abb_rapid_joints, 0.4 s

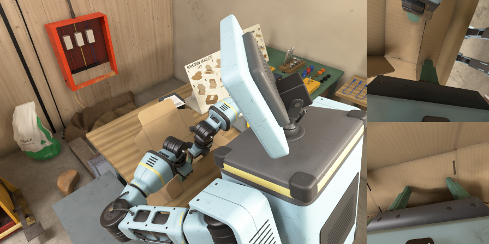R joints 103 24 -107 108 -113 73 -89, 441 -71 866, 19 0 -98, -1 -100 0, 90. L joints 80 30 -75 115 -111 91 -11, 391 73 897, -1 -14 -99, -100 1 1, 0. Torso joints 465. Base. Camera -104 518 1760, 57 -52 -64, -69 -73 -1
T_ROB_R: MoveAbsJ [102.8,24.1,-106.7,108.0,-113.2,73.3,-89.5], vmax, fine, tool0;
T_ROB_R: g_MoveTo 89.5;
T_ROB_L: MoveAbsJ [79.8,30.5,-75.1,114.5,-110.6,91.4,-11.4], vmax, fine, tool0;
T_ROB_L: g_MoveTo 0.0;
Set_torso [465.2];
Set_base [0.0,0.0,0.0];

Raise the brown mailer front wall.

T_ROB_R: MoveAbsJ [102.1,24.4,-107.3,107.7,-113.3,72.5,-90.3], vmax, fine, tool0;
T_ROB_R: g_MoveTo 90.0;
T_ROB_L: MoveAbsJ [80.2,31.3,-74.5,120.5,-110.2,93.9,-6.4], vmax, fine, tool0;
